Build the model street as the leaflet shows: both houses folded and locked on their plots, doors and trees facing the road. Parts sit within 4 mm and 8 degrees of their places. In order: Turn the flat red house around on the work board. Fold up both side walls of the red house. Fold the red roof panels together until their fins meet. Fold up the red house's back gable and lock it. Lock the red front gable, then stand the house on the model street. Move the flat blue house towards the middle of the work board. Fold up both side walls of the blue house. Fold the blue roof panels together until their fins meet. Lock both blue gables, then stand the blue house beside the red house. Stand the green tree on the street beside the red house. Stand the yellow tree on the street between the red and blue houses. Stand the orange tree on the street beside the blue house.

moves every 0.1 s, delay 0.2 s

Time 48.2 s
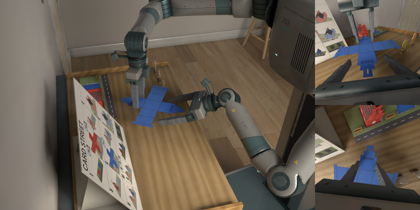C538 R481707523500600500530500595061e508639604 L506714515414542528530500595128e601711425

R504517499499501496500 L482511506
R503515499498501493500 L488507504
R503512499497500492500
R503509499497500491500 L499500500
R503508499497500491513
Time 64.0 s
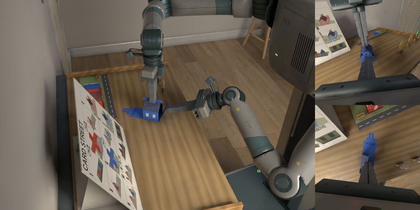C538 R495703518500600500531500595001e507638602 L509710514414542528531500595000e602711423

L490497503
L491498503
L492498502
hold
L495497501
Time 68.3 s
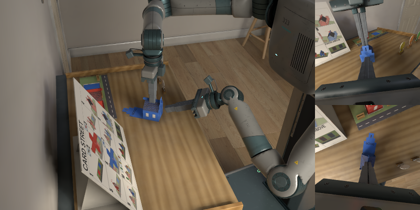C538 R495703518499600500531500595001e507638602 L510711514414542528531500595000e601711424

L503503499
hold
L501500500
hold
R502493500500503500500 L501501499
R502482500500509500500 L502503499
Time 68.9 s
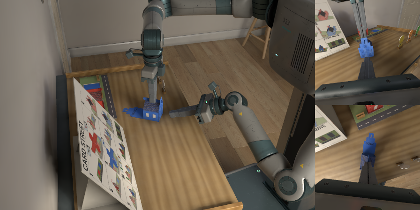C538 R495703518500600500531500595001e507638602 L512716513414542528531500595000e607713422

R501468499500522500500 L502504499
R501457499500538500500 L502503500
R501456499500553500500 L502501500501500500500
R501464499500563500500
R501477499501567500500e497488495
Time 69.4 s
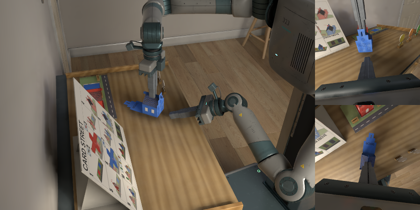C538 R495695518500600500551500586001e506634602 L513717513414542528531500595000e607714422

R501488499501569500500
R501495499501569500500
R501498499500570500500
R501499500500570500500
R501499500500570500500
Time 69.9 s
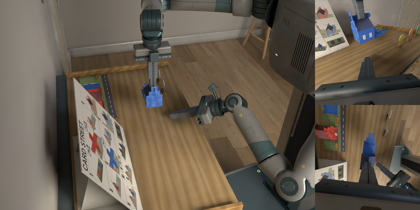C538 R495685518500600500600500508001e505630601 L513717513414542528531500595000e608714422

R501499500500569500500
R501499499500569500500e500502500
R501501500500569500500
R502504500500570500500
R502509500500564500500
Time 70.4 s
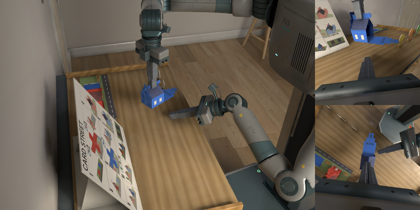C538 R495685518500600500550500413001e506631601 L513717513414542528531500595000e608714422

R502516500500553500500
R501524500500536500500 L501498500
R501531500500520500500e502513499 L501496500
R501534499e503515501 L500491500
R501531499 L498484500
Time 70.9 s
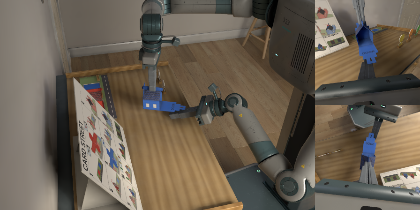C538 R495690518500600500476500403001e506635601 L513717513414542528531500595000e608714422

R502523499 L494480501
R502514500500500501500 L491479502e484494506
R502507500 L489481503
L489485503
L489489503
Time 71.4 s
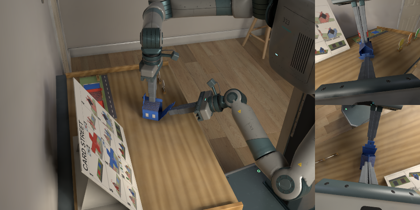C538 R495702518500600500469500405001e507640602 L511712513414542528531500595000e604712423

L489493503
L490496503
L490498503
L493498502
L495499501
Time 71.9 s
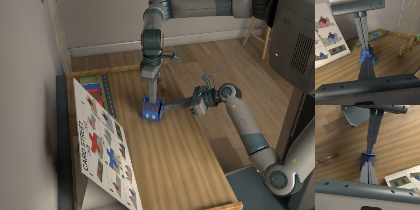C538 R495703518500600500469500405001e507641602 L506707515414542528531500595000e598710425

hold
hold
L505501498
L516504495
L524513492
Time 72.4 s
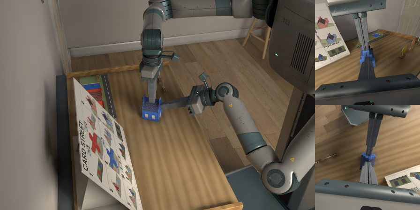C538 R495703519499600500469500405001e507641602 L504707516414542528531500595000e597709426

R502499499 L527523492
L522525494
L513518497
hold
hold
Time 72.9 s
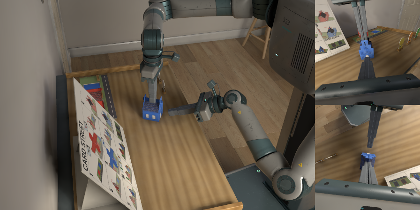C538 R495703518500600500469500405001e507641602 L512715513414542528531499595000e606713422

hold
hold
R500494500 L508497497500500500540
R499489500 L515494494500500500540
R498485501 L529490489500500500540
R497484503500499500500 L540486485500500500540e524505487
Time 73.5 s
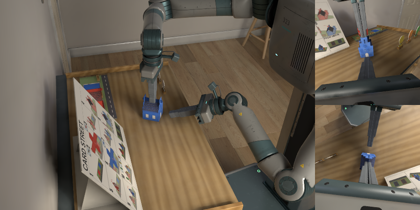C538 R495703518500600500469500405001e507641602 L513716513414542528531500595000e607713422

R489483512500497500500 L548485483500500500540
R479483522500494500500 L549484483500500500530
R466487534501491500500 L540487485
R457492542501489500500 L529490489
R452496548500488500500 L516494494
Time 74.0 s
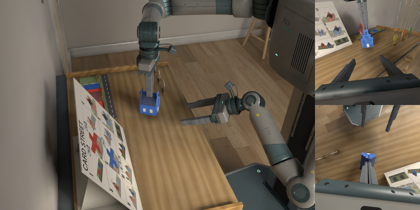C538 R491696522500600500472500404001e508637605 L528711507414542528531499595100e617715416

R450498549500488500500e511492525
R449498548500488501500e509491520
R447498544500487501500
R443498539500487501500
R440498534501487501500
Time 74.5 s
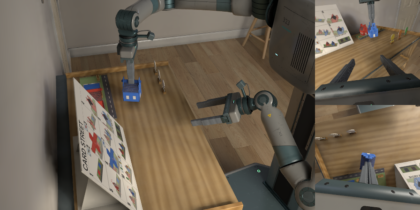C538 R470695544501600500491500400001e513633617 L536708504414542528531500595100e621716413

R438498530501487501500 L501499499
R437498528501487502500
R438498527500488502500
R442498525500489502500
R454498520501491501500
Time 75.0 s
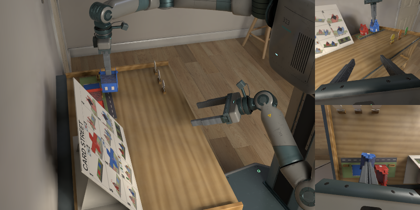C538 R446694558501600500508500400001e511632613 L536708504414542528531500595100e621716413

R468499513501493501500
R483498506
R493498502
hold
hold
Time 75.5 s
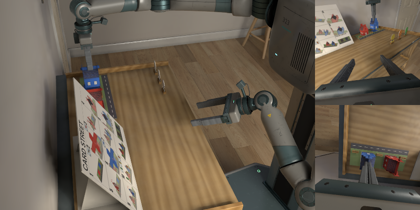C538 R428694567501600499520499402001e505630601 L535708504414542528531500595100e621716413

R501499499501500501500
hold
hold
R502503499
R502509499
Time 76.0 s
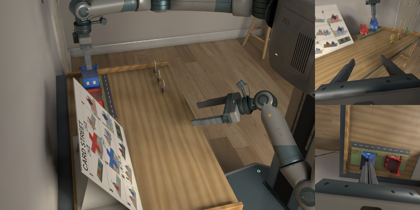C538 R427694567500600500521500402001e505630601 L536708504414542528531500595100e621716413

R502514499
R501515499499499500500e499505496
R501512499
R501509500
R502504500
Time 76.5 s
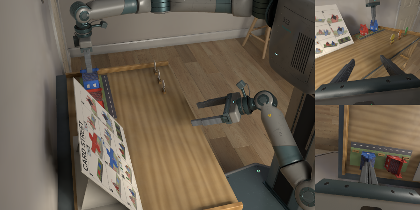C538 R427699567500600500521500402001e506632601 L536708504414542528531500595100e621716413

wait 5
R502498499
hold
hold
R502498499500500500517
hold
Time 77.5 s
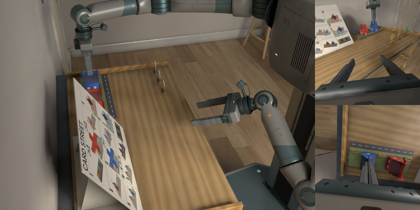C538 R427701567500600500522500402001e506632601 L536708504414542528531500595100e621716413

hold
R501498500
R501495500
R501489500
R502484499
R503480500
